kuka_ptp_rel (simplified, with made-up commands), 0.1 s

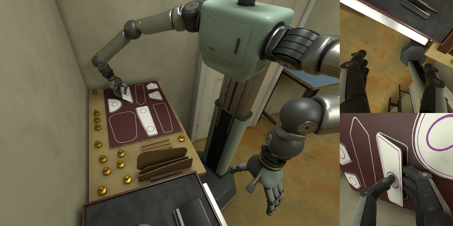R joints 65 59 -114 44 -70 25 98, 336 -620 885, -35 13 -93, 87 -33 -37, 4, tips 0 -11 144, 23 11 147, 0 10 148, -23 10 148. L joints 128 75 -136 128 -78 2 -131, 379 381 1116, -1 0 -100, 0 -100 0, 126, tips 0 76 145, 23 -74 147, 0 -74 147, -23 -74 147. Torso joints 922. Base. Camera 758 417 1676, -47 -57 -67, -78 63 2

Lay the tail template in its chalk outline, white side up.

R: PTP_REL {A1 -0.18, A2 0.12, A3 0.12, A4 0.21, A5 0.16, A6 -0.12, A7 0.12}
R: GRIP(21.8)
R: SET_thumb({thumb_x 0.0, thumb_y -5.3, thumb_z 0.9})
R: SET_index({index_x 0.0, index_y 4.6, index_z -0.1})
R: SET_middle({middle_x 0.0, middle_y 5.6, middle_z -0.1})
R: SET_ring({ring_x 0.0, ring_y 5.6, ring_z -0.1})
